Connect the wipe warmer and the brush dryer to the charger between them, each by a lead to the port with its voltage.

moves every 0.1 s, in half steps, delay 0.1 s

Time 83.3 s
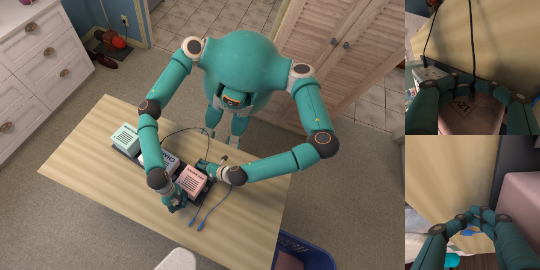C562 R496721284532593480554500584000t500493644i512503646m488502646e460674369 L516718322446576535564564458003t500512630i512494631m488490631e611641320

Rm500499500
Rt500502500
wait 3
Rt500501499
hold
hold
R503498503i500499499 L497500497
R504498507 L496498493
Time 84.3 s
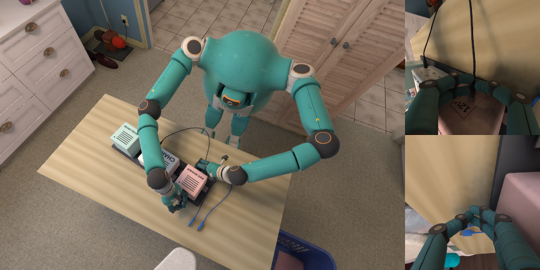C562 R496721285532593480554500584000t500494645i512502646m488502646e460674369 L516718322446577535564564458003t500512630i512494631m488490631e611641320

R505500509 L495498489
R507500510 L492496486
R510500512 L490496482
R510500514t500503499 L487494479
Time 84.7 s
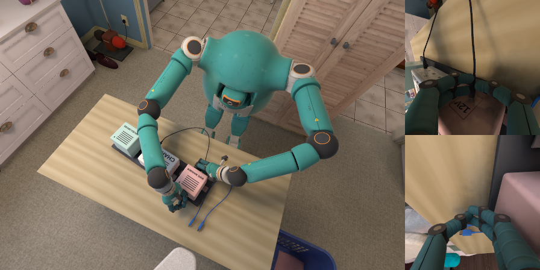C562 R496721285531593480554500584000t500492645i512499645m488500646e460674369 L516719322447577536564564458003t500512630i512494631m488490630e610642320

R513500515t500503499 L486494475
R513502517t500503499i500504501m500503500 L487494472
Rt500502499
Rm500505501
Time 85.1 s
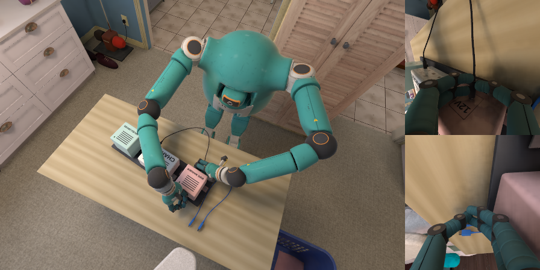C562 R496721285532593480554500584000t500491645i512498645m488498645e460674369 L515719322447577537564564458003t500512630i512494631m488490630e610642320

hold
Rm500505501
R509500510 L492492480
R506500505i500506501 L493492483
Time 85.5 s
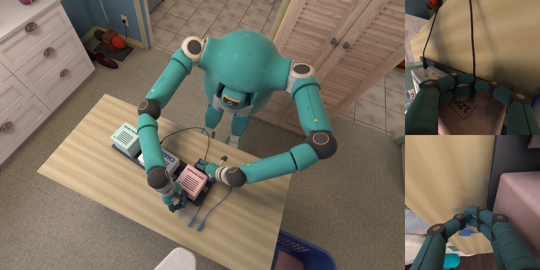C562 R496721286532593481554498584000t500491645i512498645m488498645e460674369 L515719322447577536564564458003t500512630i512494631m488490630e610642320

R499500498 L497494489
R496500495 L499496496
R496500495i500503500m500502500
Rt500502499i500501500 L499498496
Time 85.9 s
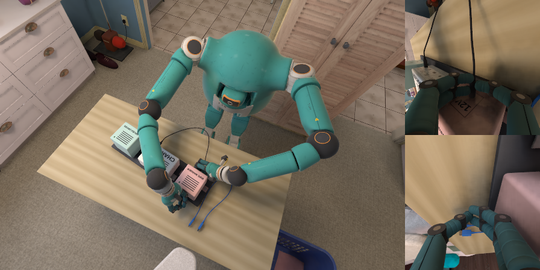C562 R496721285532593480554499584000t500493645i512502646m488502646e461674369 L515718322446577535564564458003t500512630i512494631m488490631e611641320

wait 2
L499498498
Ri500499500
Rm500499500 L502498499
L502498501
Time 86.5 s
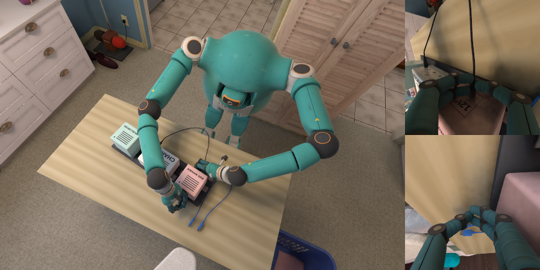C562 R496721284532593480554500584000t500493644i512502646m488502646e460674369 L516718322446577535564564458003t500512630i512494631m488490631e611641320

hold
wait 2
R503500503 L499498498
R507500508 L496498493
R507500510 L495498489
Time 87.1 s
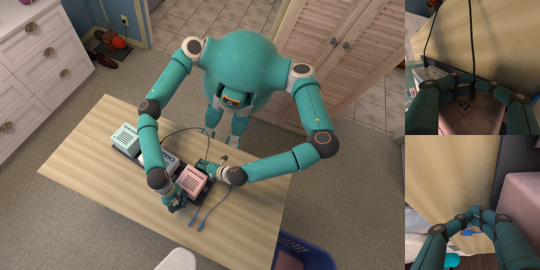C562 R496721285531593479554500584000t500493644i512502646m488502646e460674369 L516718322446577536564564458003t500512630i512494631m488490631e611641320

R508500512 L492496486
R510500514m500501500 L490494480
R513500515 L489494478
R514500519 L489496478
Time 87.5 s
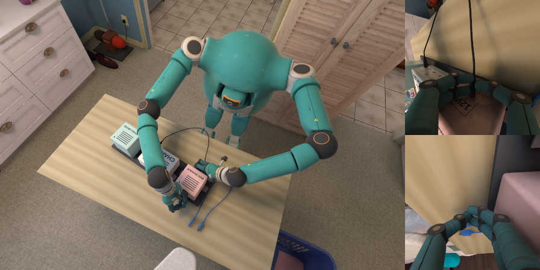C562 R496721285531593480554500584000t500491645i512498645m488498645e459674369 L515718321447577537564564458003t500512630i512494631m488490631e610642320

R517500520 L489496476
Ri500505501m500505501
Rt500504499i500506501 L490496474
Rt500504499
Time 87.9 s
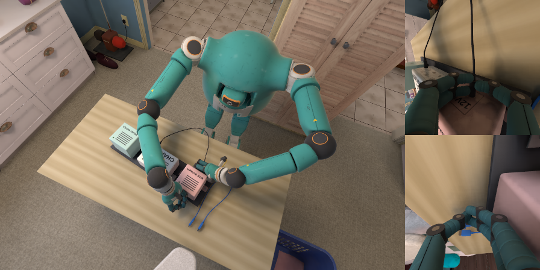C562 R496721286532593481554499584000t500490645i512496645m488497645e459674369 L514718321447577537564564458003t500512630i512493631m488490631e609642320

Ri500507501 L492496475
R512500511t500503499m500506501 L496496480
R508500506 L502496487
R502500499i500507501 L506496494i500516490m500514491
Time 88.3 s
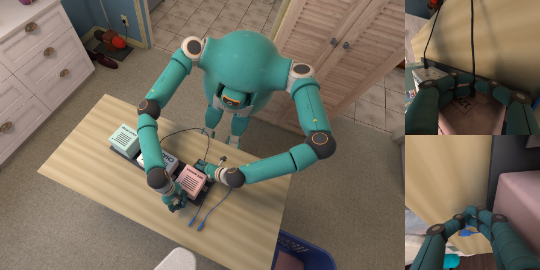C562 R496721285532593481554498584000t500490646i512497645m488498645e460674369 L514718321447576536564564458003t500512630i512493631m488490631e610642320

R498500494 L508496498
R496498495t500503499 L508498500
R497498497m500501500
Ri500501500
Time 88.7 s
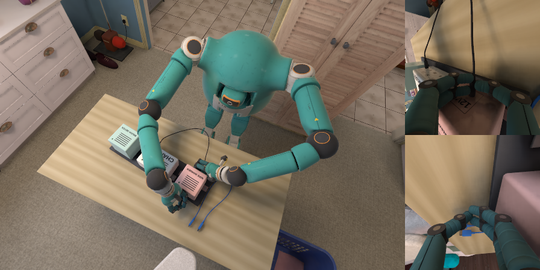C562 R496721284532593480553499585000t500493645i512502646m488502646e460673369 L515718322446576535564564458003t500512630i512493631m488490631e611641320

Rm500499500
hold
Ri500499500
hold
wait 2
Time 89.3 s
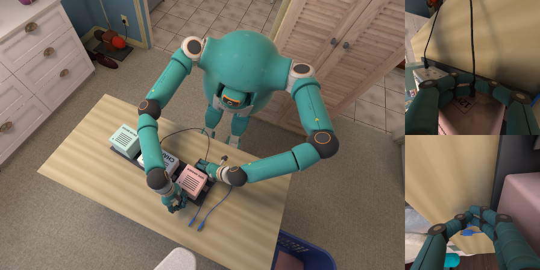C562 R496721284532593480554500584000t500493645i512502646m488502646e460674369 L516718322446577535564564458003t500512630i512494631m488490631e611641320

L502498499
R499500498 L502498501
Ri500499500
hold
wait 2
